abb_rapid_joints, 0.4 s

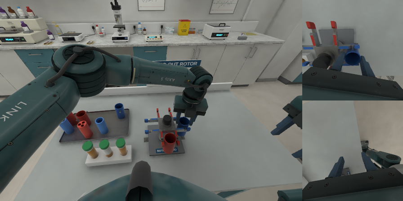R joints 103 104 -81 138 -76 106 -55, 240 -384 233, 0 0 -100, -100 -1 0, 53. L joints 100 -17 -107 67 -73 76 -113, 402 -167 133, 1 1 -100, -24 -97 -1, 45. Torso joints 448. Base. Camera 113 -6 522, 74 -5 -67, -7 -100 0
T_ROB_R: MoveAbsJ [102.5,104.0,-81.3,137.6,-76.2,106.1,-55.0], vmax, fine, tool0;
T_ROB_R: g_MoveTo 53.3;
T_ROB_L: MoveAbsJ [100.3,-17.3,-106.8,67.4,-73.3,76.2,-112.8], vmax, fine, tool0;
T_ROB_L: g_MoveTo 44.8;
Set_torso [447.6];
Set_base [0.0,0.0,0.0];

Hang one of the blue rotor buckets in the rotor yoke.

T_ROB_L: MoveAbsJ [100.1,-17.3,-106.9,67.4,-73.4,76.0,-112.7], vmax, fine, tool0;
T_ROB_L: g_MoveTo 59.8;
